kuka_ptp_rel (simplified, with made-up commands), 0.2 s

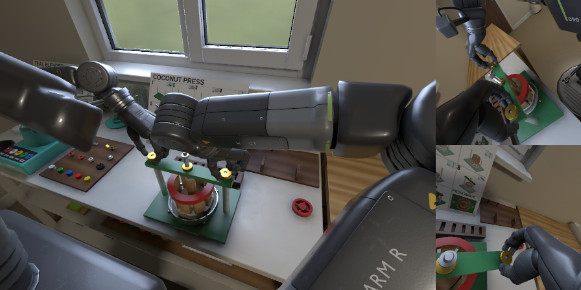R joints 145 30 -102 127 -87 98 -58, 424 -111 928, -1 0 -100, 86 -52 -1, 22, tips 14 28 124, 24 65 125, 6 65 125, -10 40 59, -21 40 53. L joints 142 48 -111 113 138 -58 -39, 422 100 929, 0 1 -100, 4 100 1, 34, tips 14 -23 124, 24 -71 125, 7 -71 125, -10 -41 62, -22 -39 56. Torso joints 128. Base. Camera 113 -221 1288, 71 29 -64, 35 -94 -4

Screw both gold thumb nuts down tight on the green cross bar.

R: PTP_REL {A1 2.88, A2 -6.90, A3 -5.49, A4 -6.81, A5 9.75, A6 3.13, A7 16.43}
R: GRIP(6.8)
R: SET_ring({ring_x 0.1, ring_y 0.9, ring_z -2.5})
R: SET_little({little_x -0.2, little_y 1.1, little_z -2.1})
L: PTP_REL {A1 10.14, A2 0.06, A3 -9.20, A4 7.67, A5 -10.76, A6 10.70, A7 26.03}
L: SET_ring({ring_x 0.0, ring_y 0.2, ring_z 1.1})
SET_torso({t1 0.9})
